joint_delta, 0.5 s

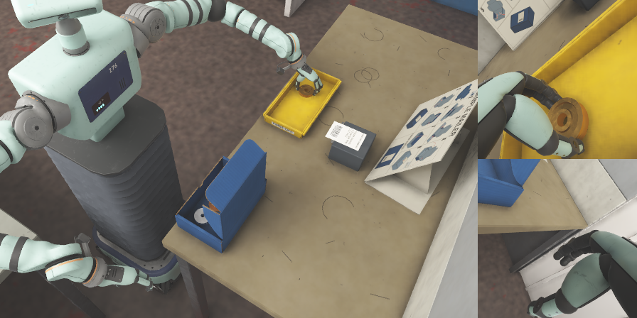R joints 35 101 -47 116 104 -34 7, 429 -373 1042, 7 3 -100, 88 48 7, 62, tips 13 2 105, 18 76 106, 4 77 105. L joints 12 72 -18 81 75 -51 33, 469 552 918, 1 0 -100, -98 -22 -1, 51, tips 12 -6 104, 18 -69 106, 3 -70 105. Torso joints 329. Base. Camera 816 -519 2063, -29 48 -83, 85 52 0

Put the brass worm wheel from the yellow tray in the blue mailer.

R498503500501503503496501t500500500i500500500m500500500 L496565523555555452540484t502482498i500513498m500504499
